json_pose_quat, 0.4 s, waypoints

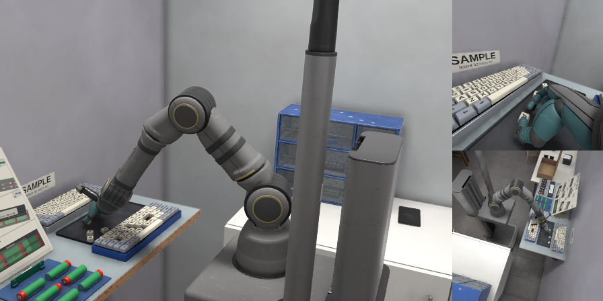R 589 -23 13, 61 17 -78, 27 -96 0, 10, tips 15 23 90, 14 56 92, 6 36 62. Base. Camera -237 980 635, 36 -88 -31, -92 -39 4
{"arm": {"position": [0.589, -0.023, 0.013], "rotation": [0.045, -0.934, -0.126, -0.331], "gripper": 0.010, "thumb": [0.015, 0.023, 0.090], "index": [0.014, 0.056, 0.092], "middle": [0.006, 0.036, 0.062]}, "base": [0.000, 0.000, 0.000]}

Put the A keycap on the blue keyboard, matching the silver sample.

{"arm": {"position": [0.590, -0.023, 0.009], "rotation": [0.046, -0.934, -0.126, -0.331], "gripper": 0.002, "thumb": [0.015, 0.027, 0.090], "index": [0.015, 0.049, 0.092], "middle": [0.006, 0.036, 0.061]}}
